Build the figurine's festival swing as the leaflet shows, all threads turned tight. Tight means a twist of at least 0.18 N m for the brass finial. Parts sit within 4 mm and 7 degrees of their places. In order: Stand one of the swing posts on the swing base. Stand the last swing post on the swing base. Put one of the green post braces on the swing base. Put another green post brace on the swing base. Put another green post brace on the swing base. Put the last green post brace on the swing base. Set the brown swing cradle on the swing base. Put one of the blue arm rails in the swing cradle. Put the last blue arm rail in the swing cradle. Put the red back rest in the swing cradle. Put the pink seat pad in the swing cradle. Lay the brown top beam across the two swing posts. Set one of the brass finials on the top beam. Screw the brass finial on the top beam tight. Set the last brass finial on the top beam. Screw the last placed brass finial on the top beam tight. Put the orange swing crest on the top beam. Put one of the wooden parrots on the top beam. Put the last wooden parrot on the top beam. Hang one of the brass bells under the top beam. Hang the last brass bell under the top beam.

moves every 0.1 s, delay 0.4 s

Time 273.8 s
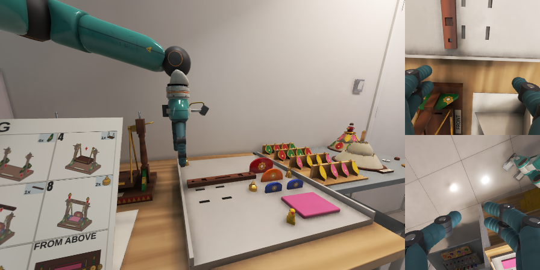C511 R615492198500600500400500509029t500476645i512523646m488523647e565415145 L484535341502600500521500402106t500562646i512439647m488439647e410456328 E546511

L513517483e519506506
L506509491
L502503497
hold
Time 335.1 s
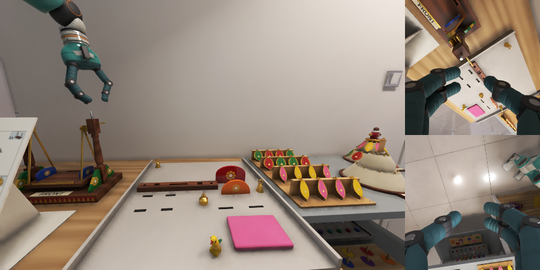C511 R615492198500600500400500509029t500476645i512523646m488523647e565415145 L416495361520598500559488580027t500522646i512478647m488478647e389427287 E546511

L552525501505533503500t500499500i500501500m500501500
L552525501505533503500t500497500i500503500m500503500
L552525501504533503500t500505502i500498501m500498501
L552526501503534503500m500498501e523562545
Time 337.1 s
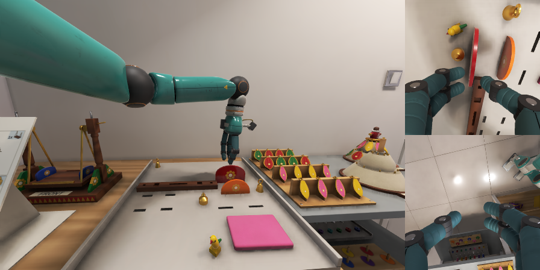C511 R615492198500600500400500509029t500476645i512523646m488523647e565415145 L522545362492600498510499400020t500519645i512482647m488482647e456490335 E546511

L500500500
L500502500
L498510499
L497518499
L497522499
L499522500
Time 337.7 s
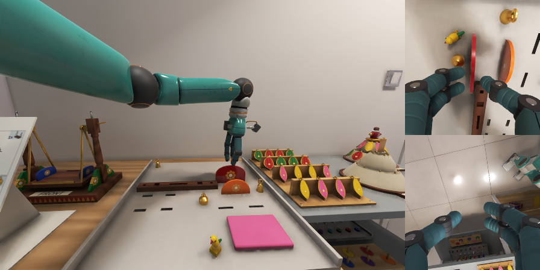C511 R615492198500600500400500509029t500476645i512523646m488523647e565415145 L524546362492600499506500400020t500519645i512482647m488482647e460491335 E546511

L499519500
L499513500
L499507500
hold
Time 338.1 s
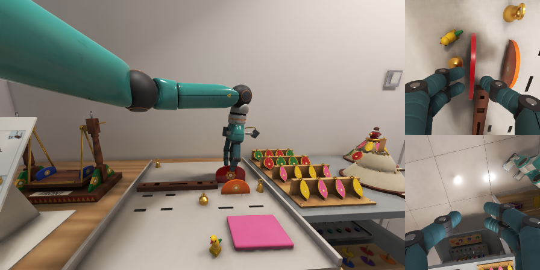C511 R615492198500600500400500509029t500476645i512523646m488523647e565415145 L523553362492600499506500400020t500519645i512482647m488482647e459494334 E546511

hold
Lt500497500i500504500m500504500
Lt500496500i500505500m500505500
L500499500i500505500m500505500
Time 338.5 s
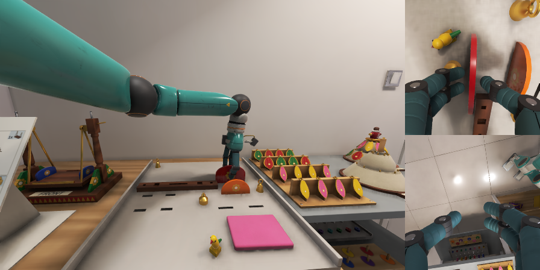C511 R615492198500600500400500509029t500476645i512523646m488523647e565415145 L523559362492600499506500400020t500519645i512482647m488482647e459496334 E546511

Lt500496501i500505500m500505500
Lt500496501i500505500m500505500
Lt500496500i500505500m500505500
Lt500494500i500505500m500505500
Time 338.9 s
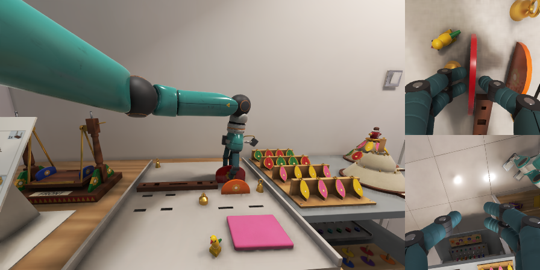C511 R615492198500600500400500509029t500476645i512523646m488523647e565415145 L523559362492600499506500400014t500516645i512485647m488485647e459496334 E546511

Lt500497500i500506500m500505500
Lt500495498i500504498m500504498
Lt500487493i500510495m500510495
Lt500479488i500515492m500516492
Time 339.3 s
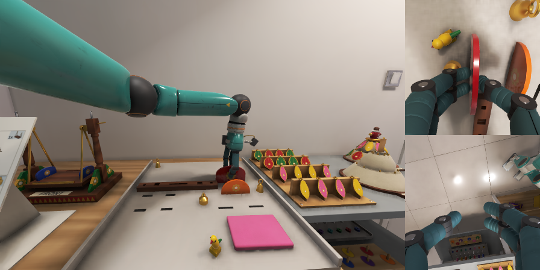C511 R615492198500600500400500509029t500476645i512523646m488523647e565415145 L523559362492600499506500400005t500512646i512490647m488491647e459496334 E546511

Lt500477487i500517491m500517491
Li500518491m500518491
hold
hold
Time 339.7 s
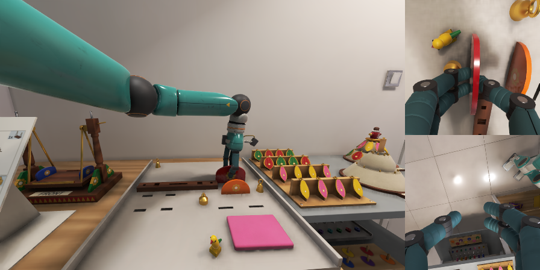C511 R615492198500600500400500509029t500476645i512523646m488523647e565415145 L523559362492600499506500400001t500510645i512492647m488492647e459496334 E546511

hold
hold
L500500500
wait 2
L500493500
L501485500500499500500
L501476500501493500500
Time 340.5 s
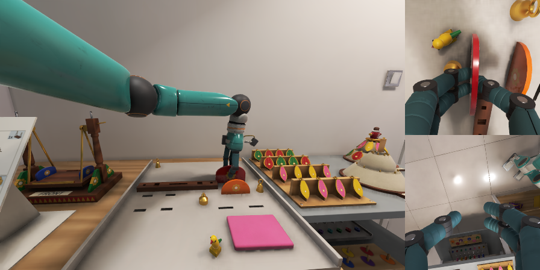C511 R615492198500600500400500509029t500476645i512523646m488523647e565415144 L523559362492600499506500400000t500510645i512492646m488492646e459496334 E546511

L498472500501485500500
L488469502502474500500
L476470505502466500500
L462481508502463500500
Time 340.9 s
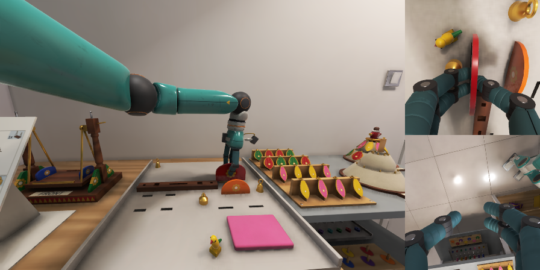C511 R615492198500600500400500509029t500476645i512523646m488523647e565415144 L523556362492600499506500400000t500509645i512492646m488492646e459495334 E546511

L451493510502463499500
L446500511503464499500
L446500511503464500500
L447500511502464500500
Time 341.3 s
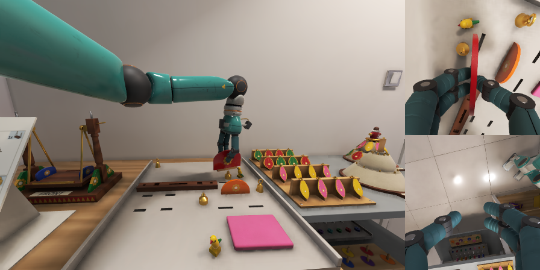C511 R615492198500600500400500509029t500476645i512523646m488523647e565415145 L518543363492600499540502408000t500509645i512492646m488492646e453489336 E546511

L446500511502464500500
L446500511502465500500
L446500511502465500500e459488487
L447499512502464499500
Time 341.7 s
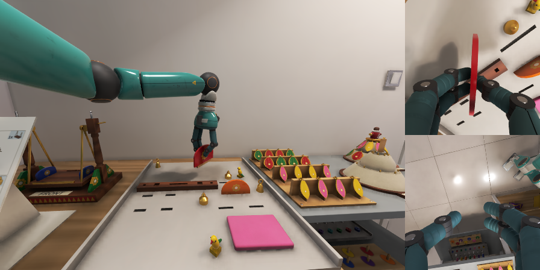C511 R615492198500600500400500509029t500476645i512523646m488523647e565415144 L496541368494600499581505442000t500509645i512492646m488492646e432487336 E546511

L447500512502464499500
L446500511502465500500
L446499511502465500500
L446499511502464500500
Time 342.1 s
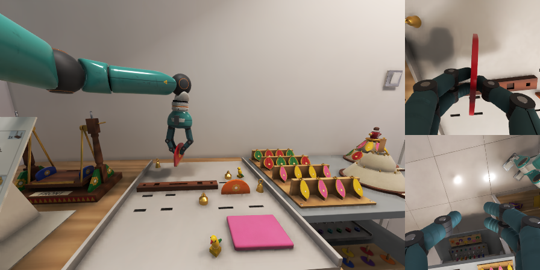C511 R615492198500600500400500509029t500476645i512523646m488523647e565415144 L473542372495600499599505491000t500509645i512492646m488492646e413482332 E546511

L447500511502464499500
L446500511501465499500
L446499512501465499500
L446499512502464500500
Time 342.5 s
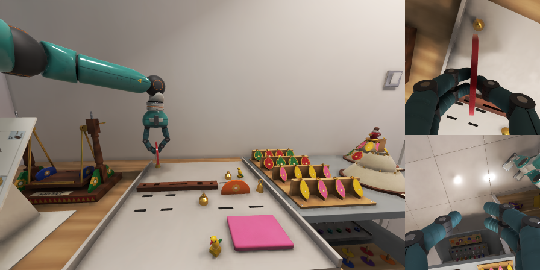C511 R615492198500600500400500509029t500476645i512523646m488523647e565415145 L450542377496600500590504543000t500509645i512492646m488492646e400473325 E546511

L447500511502465500500
L450500510502467499500
L454500510501470499500
L465500507501477500500
